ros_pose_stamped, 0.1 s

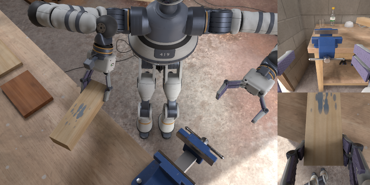R 373 -258 146, 46 -22 -86, -43 -90 0, 69. L 446 196 168, 69 -69 -22, -71 -71 0, 120. Camera 854 -94 837, -57 -2 -82, -2 100 -1
right_pose: {position: {x: 0.3725, y: -0.2576, z: 0.1459}, orientation: {x: 0.940, y: -0.214, z: 0.260, w: 0.057}}
right_gripper: {position: 0.0694}
left_pose: {position: {x: 0.4456, y: 0.1963, z: 0.1676}, orientation: {x: 0.722, y: -0.299, z: 0.576, w: 0.238}}
left_gripper: {position: 0.1200}

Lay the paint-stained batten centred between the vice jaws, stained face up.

right_pose: {position: {x: 0.3735, y: -0.2543, z: 0.1900}, orientation: {x: 0.941, y: -0.194, z: 0.270, w: 0.055}}
right_gripper: {position: 0.0597}
left_pose: {position: {x: 0.4454, y: 0.1966, z: 0.1674}, orientation: {x: 0.723, y: -0.298, z: 0.576, w: 0.238}}
